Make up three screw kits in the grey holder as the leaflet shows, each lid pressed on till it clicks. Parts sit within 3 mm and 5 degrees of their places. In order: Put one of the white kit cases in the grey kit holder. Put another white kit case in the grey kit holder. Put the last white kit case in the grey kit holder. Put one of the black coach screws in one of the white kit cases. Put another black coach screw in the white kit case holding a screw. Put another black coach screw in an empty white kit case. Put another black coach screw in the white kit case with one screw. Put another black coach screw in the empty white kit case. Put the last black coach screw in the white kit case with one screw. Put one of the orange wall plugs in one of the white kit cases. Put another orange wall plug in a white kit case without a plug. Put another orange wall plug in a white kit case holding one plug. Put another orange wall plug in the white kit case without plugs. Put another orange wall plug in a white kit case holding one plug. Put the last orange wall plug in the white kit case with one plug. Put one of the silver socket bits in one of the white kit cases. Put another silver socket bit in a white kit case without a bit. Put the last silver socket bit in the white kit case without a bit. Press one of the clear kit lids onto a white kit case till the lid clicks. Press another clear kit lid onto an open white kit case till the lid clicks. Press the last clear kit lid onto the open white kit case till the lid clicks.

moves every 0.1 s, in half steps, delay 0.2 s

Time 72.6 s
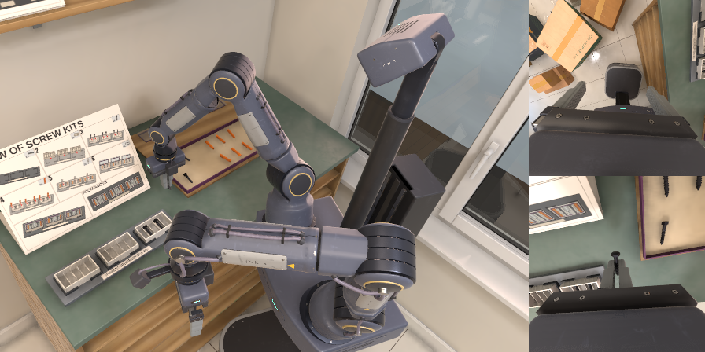C545 R453764487500600501577499564007e499644470 L488706357500600500465500594110e564635345

R442500416500494500500
R443498415
R448498411498496501500
R461498406498494501500
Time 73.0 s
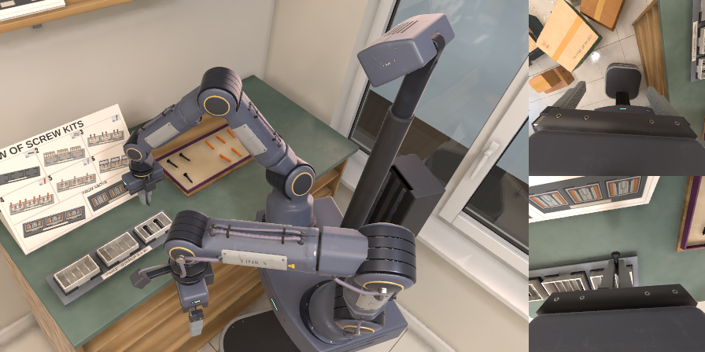C545 R440764469501600500574499567007e493649459 L488706357500600500465500594110e564635345

R476500402500494500500
R495504410
R507512418500498503500
R509518450500498503500
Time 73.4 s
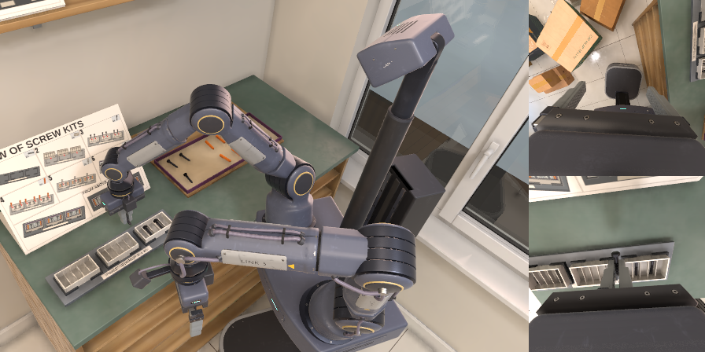C545 R431764449501600500571499570007e490653449 L488706357500600500465500594110e564635345

R506522475
R502514493
hold
hold
